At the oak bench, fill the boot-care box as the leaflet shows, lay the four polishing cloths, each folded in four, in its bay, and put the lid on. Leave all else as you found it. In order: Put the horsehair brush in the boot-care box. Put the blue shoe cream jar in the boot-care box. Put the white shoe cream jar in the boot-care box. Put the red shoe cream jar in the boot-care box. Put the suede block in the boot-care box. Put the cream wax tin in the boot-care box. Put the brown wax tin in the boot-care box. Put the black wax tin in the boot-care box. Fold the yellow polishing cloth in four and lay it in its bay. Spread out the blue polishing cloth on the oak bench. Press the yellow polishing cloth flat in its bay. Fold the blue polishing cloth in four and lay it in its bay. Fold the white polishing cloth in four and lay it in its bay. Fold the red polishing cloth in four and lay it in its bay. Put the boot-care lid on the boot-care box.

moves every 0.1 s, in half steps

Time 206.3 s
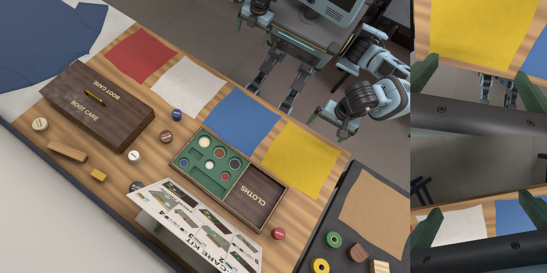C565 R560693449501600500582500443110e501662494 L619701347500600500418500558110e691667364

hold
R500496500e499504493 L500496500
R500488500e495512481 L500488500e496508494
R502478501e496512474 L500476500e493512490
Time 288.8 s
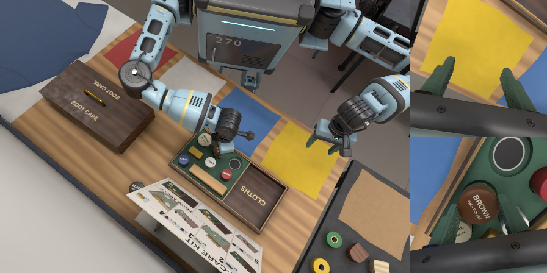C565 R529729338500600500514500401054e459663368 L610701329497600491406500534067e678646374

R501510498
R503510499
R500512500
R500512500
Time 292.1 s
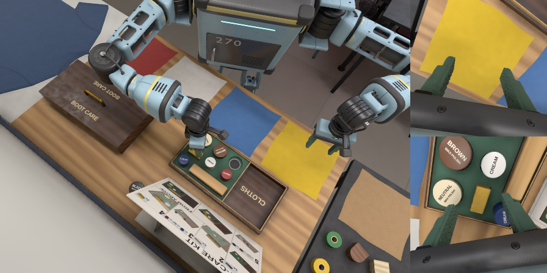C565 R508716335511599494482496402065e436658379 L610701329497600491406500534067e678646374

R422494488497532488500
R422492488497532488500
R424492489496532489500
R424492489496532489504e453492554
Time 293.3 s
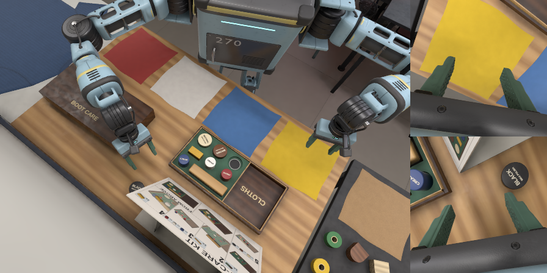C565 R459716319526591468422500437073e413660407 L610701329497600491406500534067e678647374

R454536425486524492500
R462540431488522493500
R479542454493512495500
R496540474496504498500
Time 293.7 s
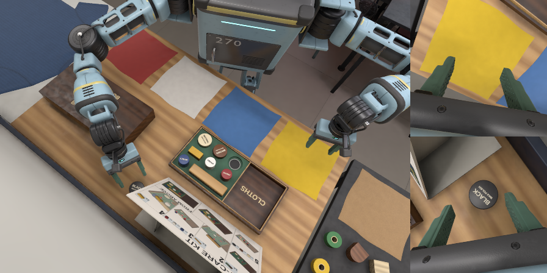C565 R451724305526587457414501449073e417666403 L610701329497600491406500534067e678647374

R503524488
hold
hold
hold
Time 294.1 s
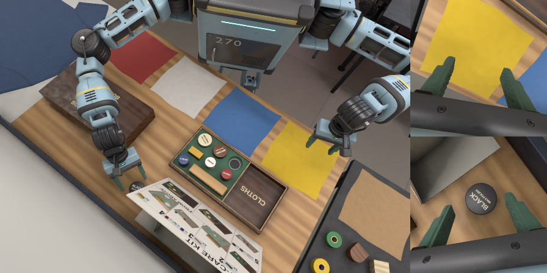C565 R451727304525586457413500450073e418667401 L610701329497600491406500534067e678647374

hold
R502508496
R503516493
R504524491
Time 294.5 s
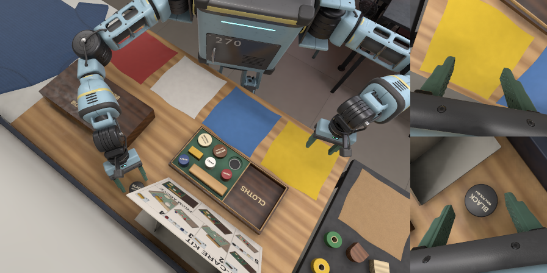C565 R452730303525586457414500450073e419668401 L610701329497600491406500534067e678647374

R503526488500500500496
R504530491e512506488
R505530493
R502524495
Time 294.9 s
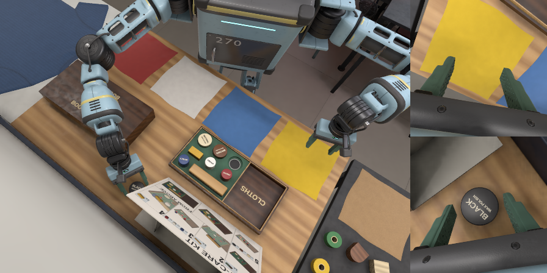C565 R452736300525586457413500450069e421670398 L610701329497600491406500534067e678646374

R502518496
R502508496
hold
hold
hold
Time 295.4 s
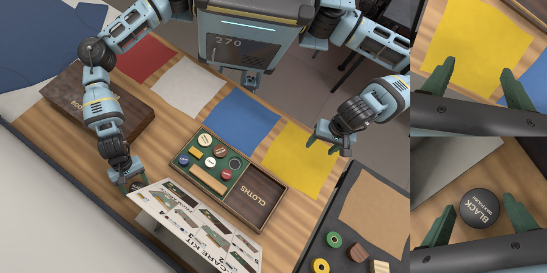C565 R453738300525586457413500450069e422671397 L610701329497600491406500534067e678646374

R499500502500500500496
hold
R500500500500500500496
hold
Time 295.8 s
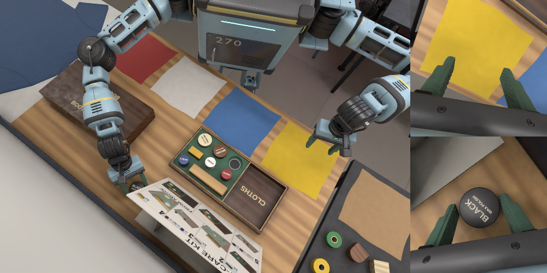C565 R453738300525586457413500450061e422671397 L610701329497600491406500534067e678646374

R500500500500500500496
hold
R500500500500500500496
hold
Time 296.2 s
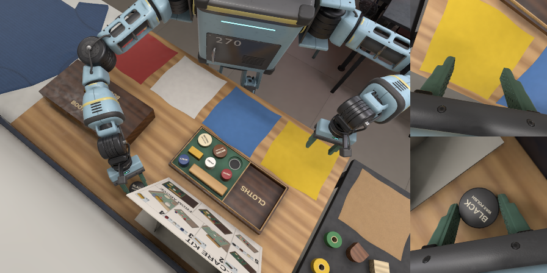C565 R453738300525586457413500450055e422671397 L610701329497600491406500534067e678646374

R500500500500500500496
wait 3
R498476505
R495450511
R496426518
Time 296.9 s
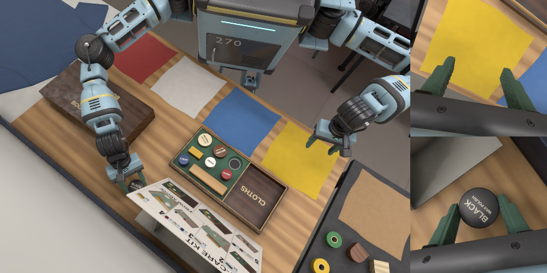C565 R452734301525586456413500450055e420669399 L610701329497600492406500534067e678646374

R503418528
R522426540500504500500
R541448555500510500500
R557470564500512500500
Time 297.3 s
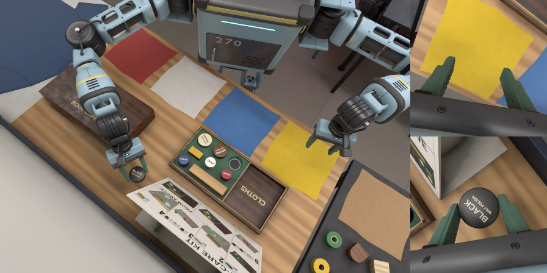C565 R457717310523586455412499453055e414662406 L610701329497600491406500534067e678646374

R563482565501512498500
R568488565501514498500
R569488561501514498500e496496505
R576492551501512498500e506498487
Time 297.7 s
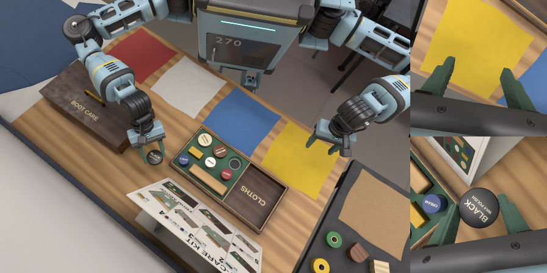C565 R470715323519586454408500461055e412661409 L610701329497600491406500534067e678647374

R583496540501512498500
R590498524500512500500
R593502512500512500500
R595504507501510498500
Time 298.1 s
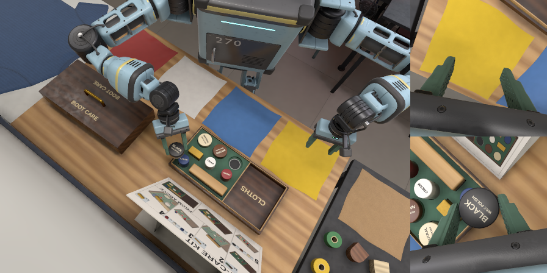C565 R491714330514587452404500471055e419665400 L610701329497600491406500534067e678647374

R594504509501510498500e559518434
R594504509500510500500e566516433
R593502506500510500500e574518436
R593504508500510500500e578522440
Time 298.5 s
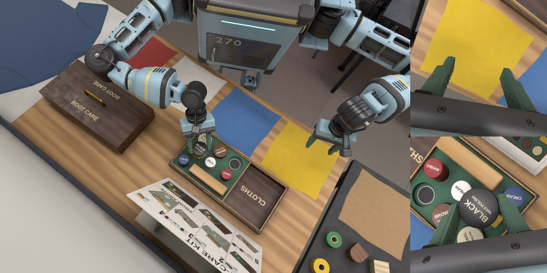C565 R511715331511587451402500478055e433669385 L610701330497600492406500534067e678646374

R593504506498510499500e583520445
R592516503501510498500e586522453
R585522500501508498500
R565528496
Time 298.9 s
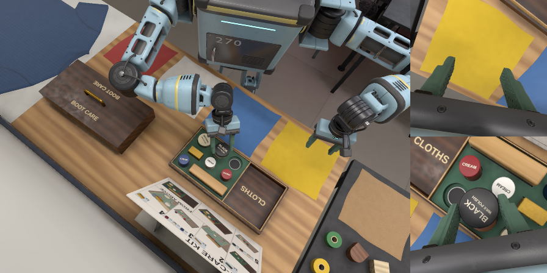C565 R529717332508587451401500485055e451674374 L610700329497600491406500534067e678646374

R543530492
R519518495
hold
hold
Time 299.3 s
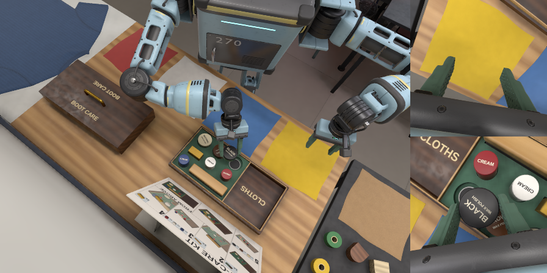C565 R537722331507587450401500486055e457677373 L610701329497600491406500534067e678646374

hold
R508506492
R518512484
R527520479
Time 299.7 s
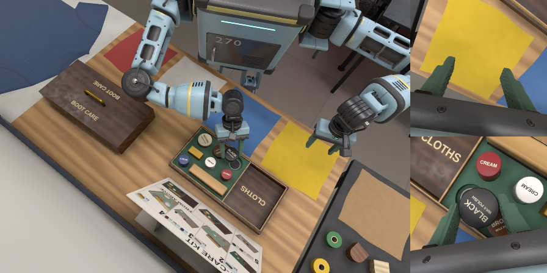C565 R538723330508587451401501486055e459677372 L610701329497600491406500534067e678646374

R529524478
R522524484
R512520492
R503512497
